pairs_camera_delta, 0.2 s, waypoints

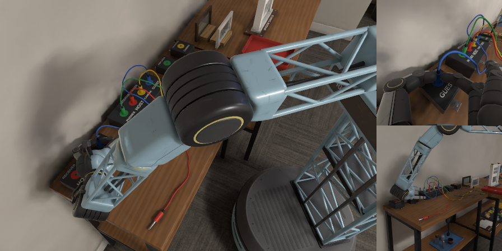R -302 50 937, -20 -55 81, 98 -18 12, 7, tips 0 -18 158, 30 110 168, 0 12 159, -30 110 168. Base. Camera 856, 0 -59 -81

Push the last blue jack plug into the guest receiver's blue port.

position x=+3 y=-1 z=-24 rotation rx=-0.5 ry=+0.0 rz=+0.0 grip=+22 thumb thumb_x=+0 thumb_y=-10 thumb_z=+0 index index_x=+0 index_y=+14 index_z=-11 middle middle_x=+0 middle_y=+13 middle_z=+1 ring ring_x=+0 ring_y=+15 ring_z=-11 | base forward=+0 left=+0 turn_left=+0.0
